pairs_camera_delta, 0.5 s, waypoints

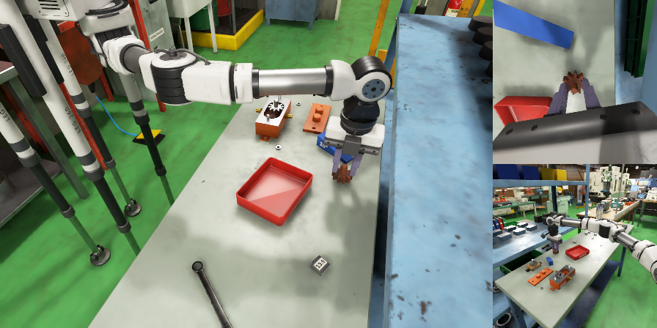R 226 9 694, 3 72 69, 94 22 -27, 28. Base. Camera 536, -4 -72 -69

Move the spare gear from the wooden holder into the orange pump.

position x=+2 y=-35 z=-23 rotation rx=+0.0 ry=+0.6 rz=+0.5 | base forward=+0 left=+0 turn_left=+0.0
